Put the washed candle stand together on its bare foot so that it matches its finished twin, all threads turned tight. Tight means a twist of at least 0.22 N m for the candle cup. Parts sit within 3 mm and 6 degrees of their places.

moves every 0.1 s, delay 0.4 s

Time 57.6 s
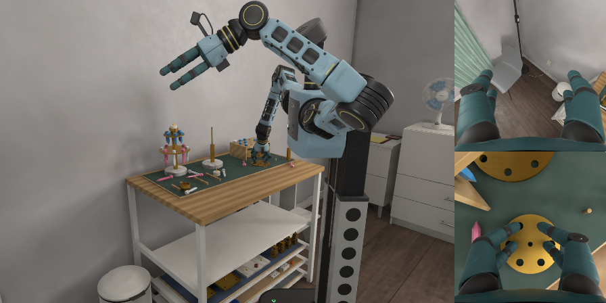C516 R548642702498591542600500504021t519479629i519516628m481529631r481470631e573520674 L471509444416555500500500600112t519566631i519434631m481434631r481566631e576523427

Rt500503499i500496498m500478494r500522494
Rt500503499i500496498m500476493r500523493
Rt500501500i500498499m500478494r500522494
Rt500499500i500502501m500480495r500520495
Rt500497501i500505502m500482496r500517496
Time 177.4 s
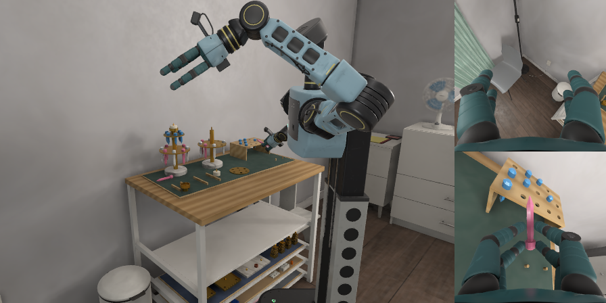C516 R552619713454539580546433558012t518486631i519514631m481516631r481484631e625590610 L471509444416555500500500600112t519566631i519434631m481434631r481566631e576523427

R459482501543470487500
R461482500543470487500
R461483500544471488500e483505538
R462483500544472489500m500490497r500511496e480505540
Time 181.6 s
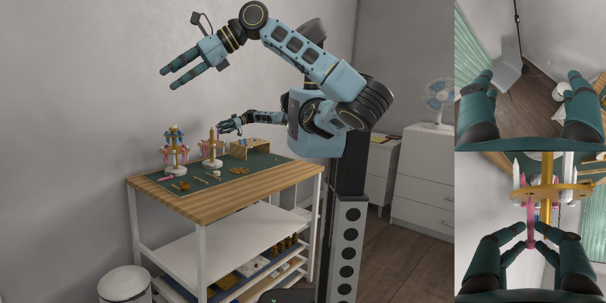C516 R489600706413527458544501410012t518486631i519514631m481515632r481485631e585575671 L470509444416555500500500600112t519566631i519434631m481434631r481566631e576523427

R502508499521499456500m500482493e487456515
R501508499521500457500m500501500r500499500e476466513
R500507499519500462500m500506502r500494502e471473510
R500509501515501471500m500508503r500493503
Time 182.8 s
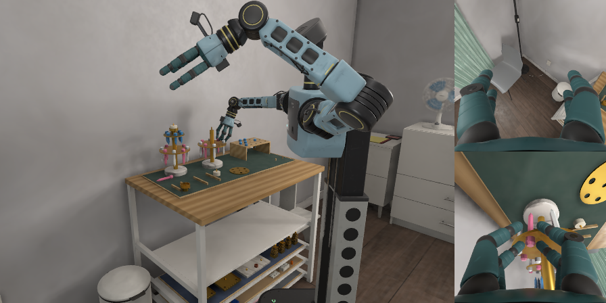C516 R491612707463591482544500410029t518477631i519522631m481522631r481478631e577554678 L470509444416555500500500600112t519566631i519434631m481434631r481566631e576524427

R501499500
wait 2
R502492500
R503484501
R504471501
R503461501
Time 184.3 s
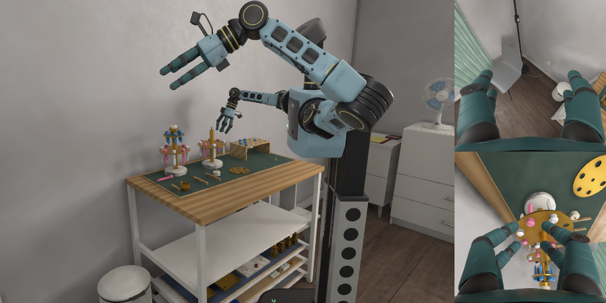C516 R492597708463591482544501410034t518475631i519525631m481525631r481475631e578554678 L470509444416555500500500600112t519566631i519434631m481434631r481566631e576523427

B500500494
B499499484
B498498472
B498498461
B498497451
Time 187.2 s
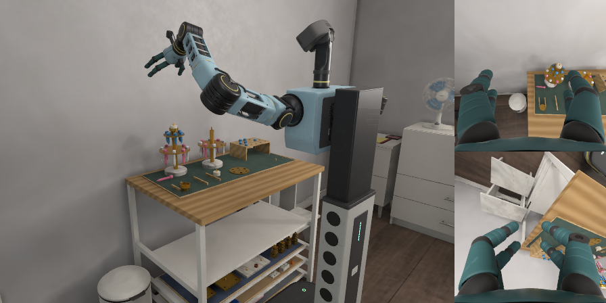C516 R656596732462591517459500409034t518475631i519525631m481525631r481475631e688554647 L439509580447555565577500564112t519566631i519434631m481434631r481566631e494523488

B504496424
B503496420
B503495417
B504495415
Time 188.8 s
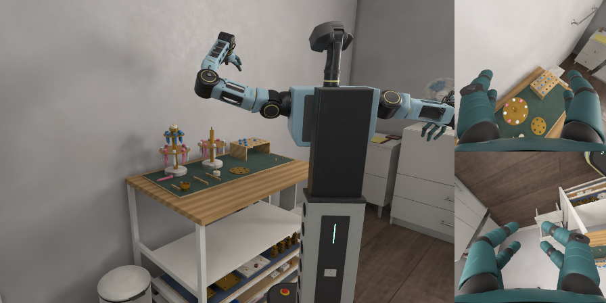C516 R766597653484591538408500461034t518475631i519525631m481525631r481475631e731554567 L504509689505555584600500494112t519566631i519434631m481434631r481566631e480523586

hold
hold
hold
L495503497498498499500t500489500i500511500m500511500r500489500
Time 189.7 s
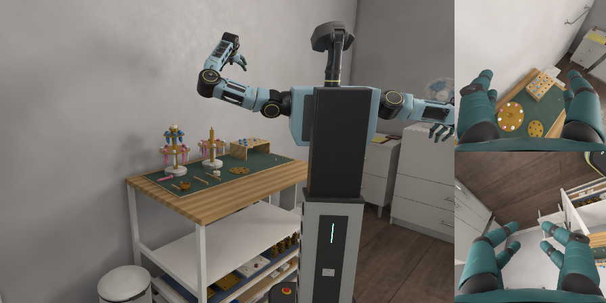C516 R768597648485591539407500463034t518475631i519525631m481525631r481475631e731554565 L507509692507555583600499492106t519561632i519439632m481439632r481562632e481524588

L449545476479472490500t500488500i500512500m500512500r500488500
L446547474479471490500t500488500i500512500m500512500r500488500
L446548472479471489500t500488500i500511500m500511500r500489500
L446547470480471489500t500488500i500512500m500512500r500488500
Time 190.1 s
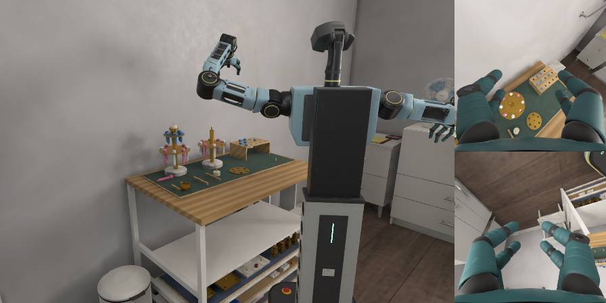C516 R768597648485591539407500463034t518475631i519525631m481525631r481475631e731554565 L496519687495568573599492513075t519545631i519453631m481453631r481547631e480526588

L447547467481471489500t500488500i500512500m500512500r500488500
L448547465483471489500t500489500i500512500m500512500r500488500
L449547463484472489500t500495500i500511500m500511500r500489500
L450546461486472489500t500496500i500506500m500506500r500494500
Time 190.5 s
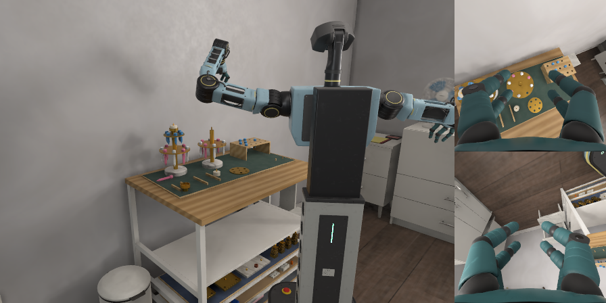C516 R768596648485591539407500463034t518475631i519525631m481525631r481475631e731554565 L481532681486581557591487540051t519532631i519465631m481465631r481535631e479529585

L451545459488472489500t500499500i500502500m500502500r500498500
L452544458489473490500t500494499i500506498m500506498r500494498
L454544456491473490500t500499500i500501500m500501500r500499500
L455544455493473491500i500502500m500502500r500498500
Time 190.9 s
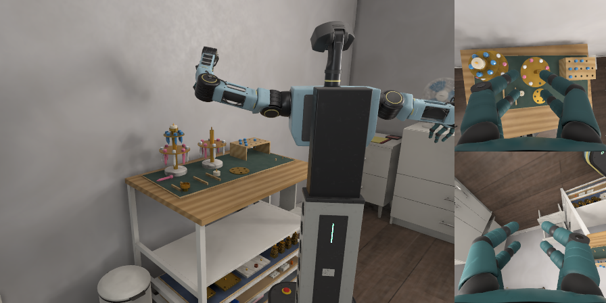C516 R768596648485591539407500463034t518475631i519525631m481525631r481475631e731554565 L465547670483592536573487567027t519521631i519478631m481478631r481522631e480526580

L457545453494473491500
L458545453496474492500
L459546453497474493500
L461548454498473493500
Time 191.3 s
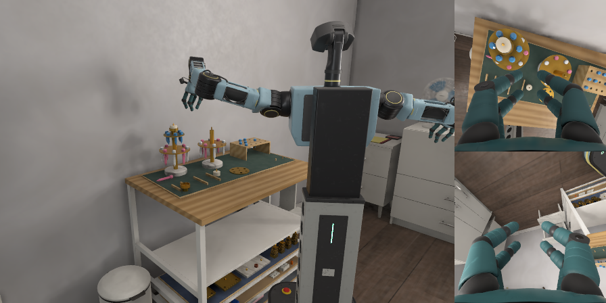C516 R768596648485591539407500463034t518475631i519525631m481525631r481475631e731554566 L451561658486597521549488586020t519518631i519481631m481481631r481519631e481524574

L463551456498473494500
L464553458499473494500
L465556462499472496500
L467560467500472497500
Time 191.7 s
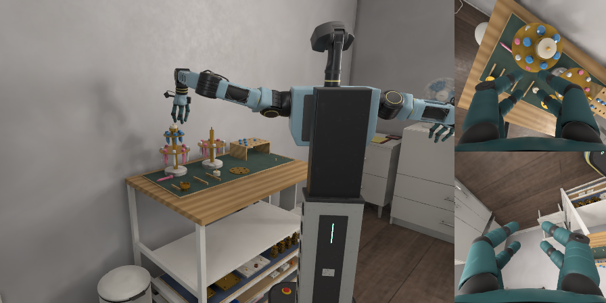C516 R768596648485591539407500463034t518475631i519525631m481525631r481475631e731554566 L438576643490599514522489597021t519519631i519481631m481481631r481519631e482524570

L470564474500472498500
L473568480500472499500
L478571490500473501500
L483572498500474503500
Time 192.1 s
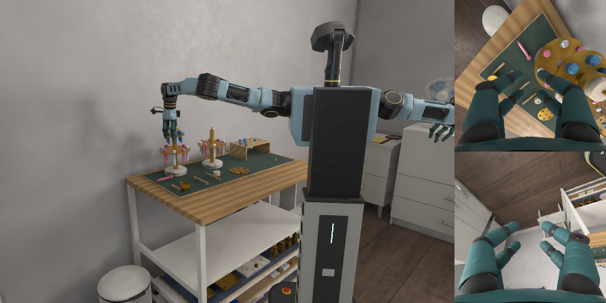C516 R768596648485591539407500463034t518475631i519525631m481525631r481475631e731554566 L425595630494599510488489599021t519519631i519481631m481481631r481519631e481527570

L489568507499477504500
L495561512499480504500
L499547514499486504500
L501533512500490504500
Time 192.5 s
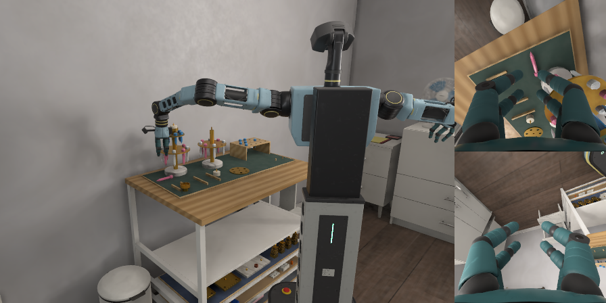C516 R768596648485591539407500463034t518475631i519525631m481525631r481475631e731554566 L418614625493599508463490592021t519519631i519481631m481481631r481519631e479535577

L502519508
hold
hold
hold
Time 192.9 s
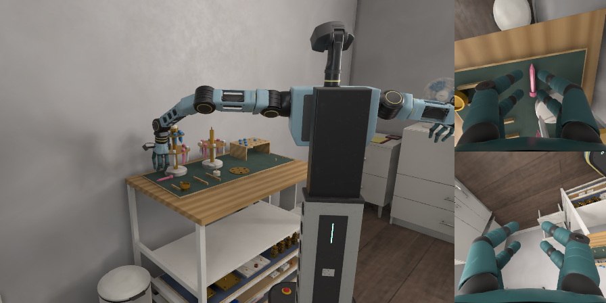C516 R768596649485591539407500463034t518475631i519525631m481525631r481475631e731554566 L416633628487599505444489582021t519519631i519481631m481481631r481519631e478542586

L500500500
hold
hold
L499505499499500497500
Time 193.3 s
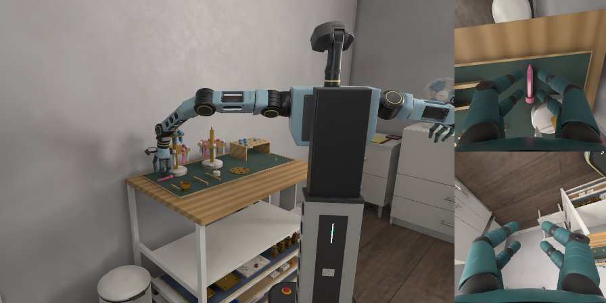C516 R768596648485591539407500463034t518475631i519525631m481525631r481475631e731554566 L416635630486599505442488581021t519519631i519481631m481481631r481519631e478543588

L498510499499501495500
L496518500499501492500
L496522501499501492500
L496521501499501494500
L497517501
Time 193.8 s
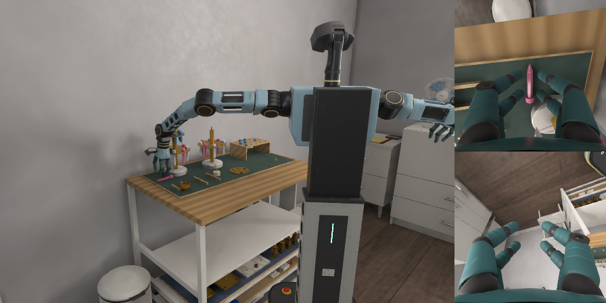C516 R768596648485591539407500463034t518475631i519525631m481525631r481475631e731554566 L416636629488599504442489581021t519519631i519481631m481481631r481519631e478545589

L499511500
hold
hold
Lt500495500i500505500m500505500r500495500
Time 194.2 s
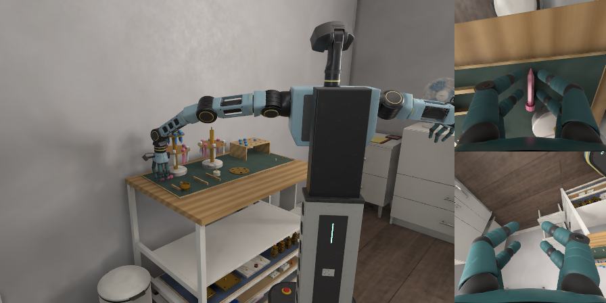C516 R768596649485591539407500463034t518475631i519525631m481525631r481475631e731554566 L415643630496600503442495582021t519519631i519481631m481481631r481519631e480554599

L499501500
Lt500495500i500505500r500495500
Lt500495500i500505500m500505500r500495500
Lt500495500i500505500m500505500r500495500
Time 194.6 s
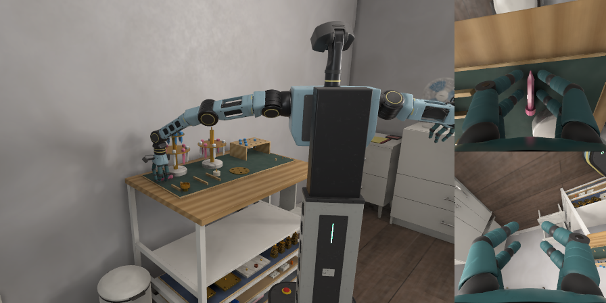C516 R768597648485591539407500463034t518475631i519525631m481525631r481475631e731554566 L415644630496600503443495582020t519518631i519482631m481482631r481518631e480556600

Lt500499500i500501500m500501500r500499500
Lt500496498i500507497m500507497r500493497
Lt500493496i500513494m500513494r500486493
Lt500491495i500515493m500516493r500484492
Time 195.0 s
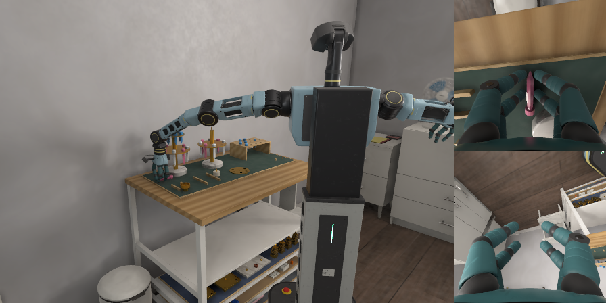C516 R768597648485591539407500463034t518475631i519525631m481525631r481475631e731554566 L415644630496600503443495582006t519511631i519489631m481487631r481512631e480556600

Lt500491496i500514493m500518492r500482491
Lt500493497m500520490r500480490
Lt500492497i500513493
hold
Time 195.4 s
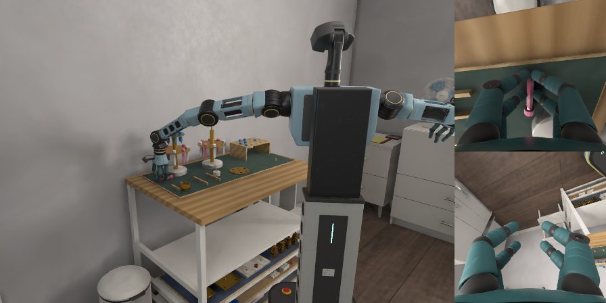C516 R768596648485591539407500463034t518475631i519525631m481525631r481475631e731554566 L415644630495600503443495582000t519506628i519495628m481488630r481511630e480556600

Lt500492496i500513493r500481490
Lt500492496i500512493m500519491r500481491
L500501499501501500500t500493496m500518491r500482491
L502501496500503500500
L504500492500506500500i500512494
L506500488500509500500t500492496i500513493m500520490r500480490
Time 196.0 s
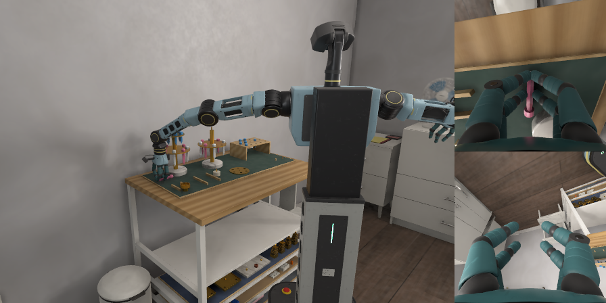C516 R768596648485591539407500463034t518475631i519525631m481525631r481475631e731554566 L415644630495600503443495582000t519506629i519495628m481489630r481510630e480556600

L508500485500512499500t500490496i500515492m500521489r500479489
L509500483500513499500t500490495i500515491m500522488r500478488
L509500482500514499500
L509500483500512500500
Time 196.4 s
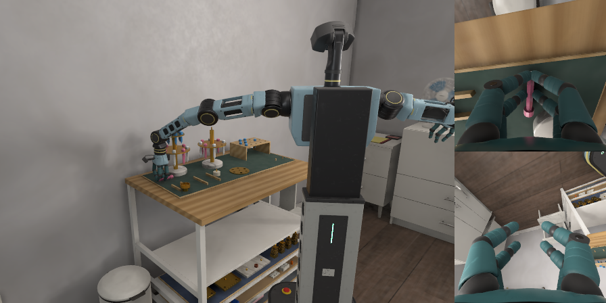C516 R768597648485591539407500463034t518475631i519525631m481525631r481475631e731554565 L415644629495600504445494584000t519507628i519496628m481489630r481510630e479553598

L508500486500511500500i500515492m500521489r500479489
hold
L503501495
hold
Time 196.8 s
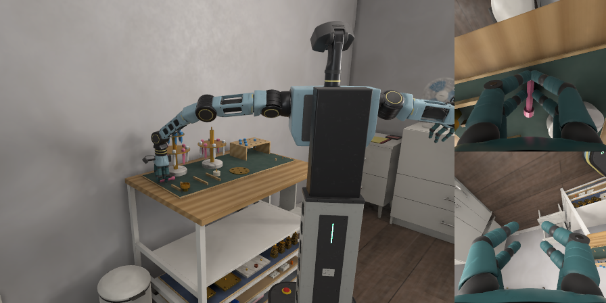C516 R768596648485591539407500463034t518475631i519525631m481525631r481475631e731554566 L418644624496600504458495590000t519506628i519496628m481489630r481510630e478548592

hold
hold
Lt500495498i500508496m500511495r500489495
Lt499500500i500499500m500499500r500499500
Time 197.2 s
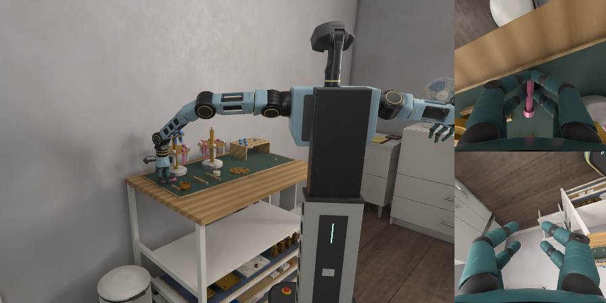C516 R768596648485591539407500463034t518475631i519525631m481525631r481475631e731554566 L420644622496600504465494593000t519506628i519496628m481489630r481510630e478546590

Lt500502500i500498500m500498500r500502500
Lt500504500i500496500m500496500r500504500
Lt500509501i500491501m500493500r500508500
Lt500513502i500489502m500491500r500509500
Lt500513502i500490502m500490501r500506500
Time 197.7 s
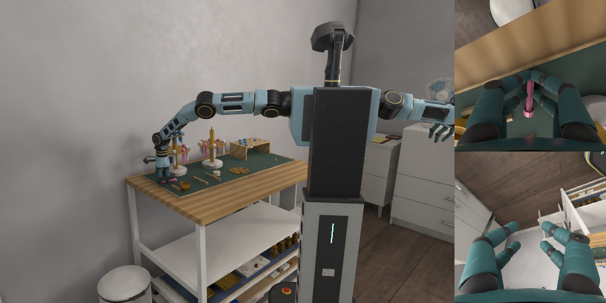C516 R768596648485591539407500463034t518475631i519525631m481525631r481475631e731554566 L420644622496600504465495593000t518507629i519494628m481487630r481511630e478546590

Lt500506502i500493502m500490502
L500500499t500501501i500495501m500491501
Li500497501m500492502r500500501
hold
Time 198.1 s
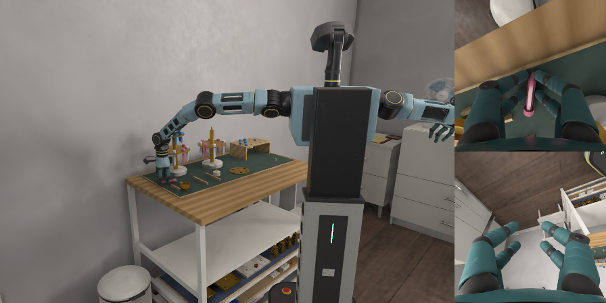C516 R768596648485591539407500463034t518475631i519525631m481525631r481475631e731554566 L420644622496600504465495593015t518517630i519486629m481483630r481519631e478546590

hold
L500493499
L501486499501501499500t500502500i500497500m500493502r500502500
L508478499501501496500m500496501e498487483
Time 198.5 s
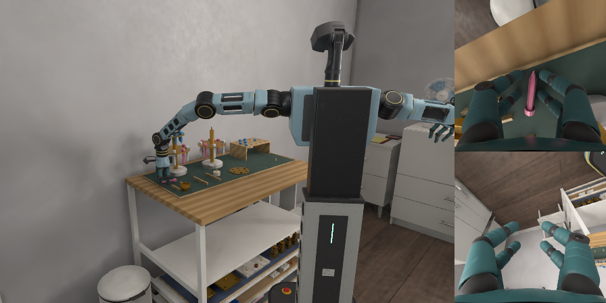C516 R768596648485591539407500463034t518475631i519525631m481525631r481475631e731554566 L420644622497600504464495593024t518521631i519480631m481477630r481520631e478546590

L518474500502503491500i500498500m500503500
L535476504502504484500m500505499
L547481509503505479500m500505499
L546488516503504480500
L536494519502502485500
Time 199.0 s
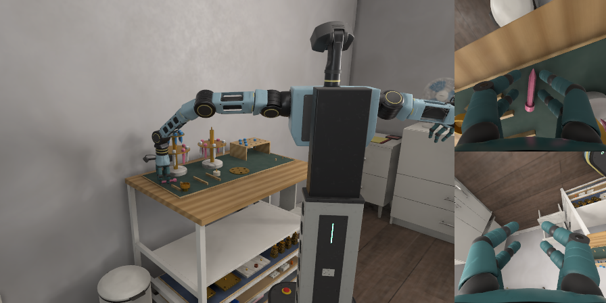C516 R768596648485591539407500463034t518475631i519525631m481525631r481475631e731554566 L421640622498600505465495594028t518522631i519478631m481472632r481522631e478543586

L521498516501501491500m500501500
L511500509
hold
hold
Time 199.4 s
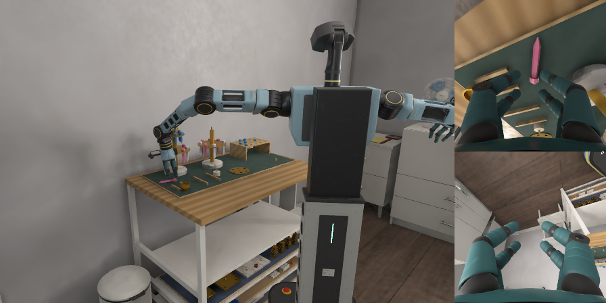C516 R768596648485591539407500463034t518475631i519525631m481525631r481475631e731554566 L434634625517598507469498595029t518522631i519478631m481476631r481522631e478540583

hold
hold
hold
hold
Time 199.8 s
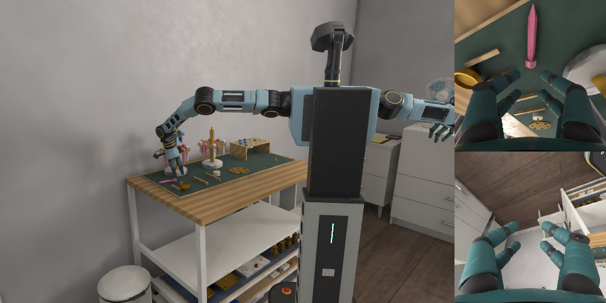C516 R768596648485591539407500463034t518475631i519525631m481525631r481475631e731554566 L438634628522597508469500595029t518522631i519478631m481477631r481522631e478541584

L500504500
L500509500
L500516500
L500521500
L500521500
L500517499500499500500
L500511499
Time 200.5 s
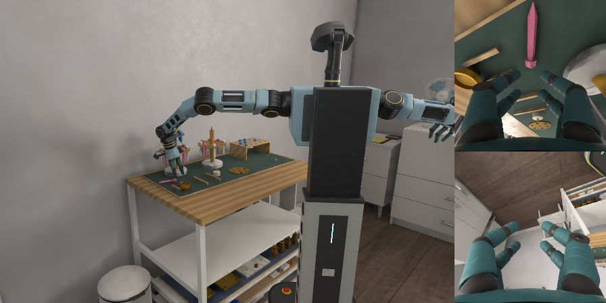C516 R768596648485591539407500463034t518475631i519525631m481525631r481475631e731554566 L438636628523597508469500595029t518522631i519478631m481477631r481522631e478542586

hold
hold
Lt500495500i500505500m500505500r500494500
hold
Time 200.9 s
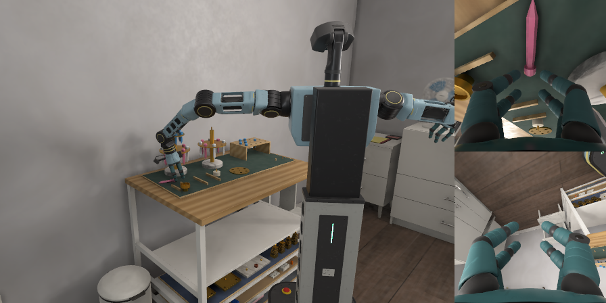C516 R768596648485591539407500463034t518475631i519525631m481525631r481475631e731554566 L438642628523597508468500595029t518522631i519478631m481477631r481522631e478545589

Lt500495500i500505500m500505500
Lt500495500i500505500m500505500r500495500
Lt500497499i500505498m500505498r500495498
Lt500491497i500514495m500514495r500485494
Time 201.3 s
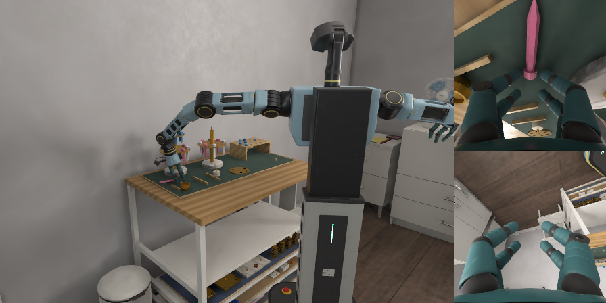C516 R768596648485591539407500463034t518475631i519525631m481525631r481475631e731554566 L438643628523597508468500595025t518520631i519479631m481479631r481520631e478546589

Lt500486494i500523490m500522490r500478490
Lt500486494m500519491r500481491
Li500520491m500512494r500488494
Lt500488495i500518492m500509496r500491496
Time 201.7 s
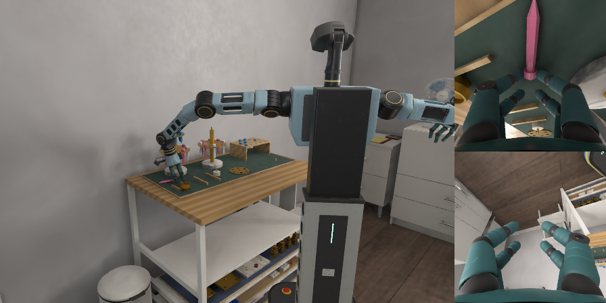C516 R768596648485591539407500463034t518475631i519525631m481525631r481475631e731554566 L438643628523597508468500595015t518516631i519484631m481487630r481512630e478546589

Lt500489496i500516493m500507497r500493497
Lt500490496i500515494r500494497
Lt500490497m500506498r500494498
Lt500491497i500514495m500505498r500495498
